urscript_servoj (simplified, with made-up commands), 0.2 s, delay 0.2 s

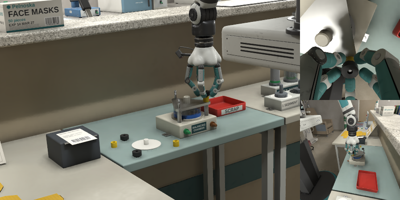R joints 5 42 115 -1 24 122, 521 -37 126, -1 0 -100, -59 -80 1, 32, tips 0 -25 146, 23 -7 147, 14 20 147, -14 20 147, -23 -7 146. Torso joints 799. Base. Camera -678 972 532, 81 -53 -26, -56 -82 -6
servoj([0.0788, 0.7298, 1.9998, -0.0100, 0.4151, 2.1374])
rq_move(203)
set_thumb([0.000, -0.025, 0.146])
set_index([0.023, -0.007, 0.147])
set_middle([0.014, 0.020, 0.147])
set_ring([-0.014, 0.020, 0.147])
set_little([-0.023, -0.007, 0.146])
set_torso([0.799])
set_base([0.000, 0.000, 0.0000])

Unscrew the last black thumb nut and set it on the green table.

servoj([0.0814, 0.7257, 2.0086, 0.0029, 0.4009, 2.1155])
rq_move(217)
set_thumb([0.000, -0.021, 0.147])
set_index([0.018, -0.005, 0.147])
set_middle([0.011, 0.015, 0.147])
set_ring([-0.011, 0.015, 0.147])
set_little([-0.019, -0.006, 0.147])
set_base([0.000, 0.000, 0.0001])
